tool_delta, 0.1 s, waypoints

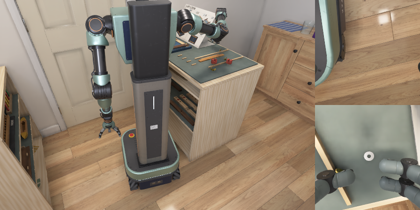R 487 610 1605, 1 100 0, -26 0 97, 27, tips 0 -23 129, 12 21 131, -12 21 131. L -359 1111 1017, -6 100 -2, -97 -6 -23, 126, tips 0 75 145, 12 -74 147, -12 -74 147. Base. Camera 1480, 0 62 78, 100 0 0

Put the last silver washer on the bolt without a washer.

R495503556500500500499t500500500i500500500m500500500 L500500500500500500500 B500501500
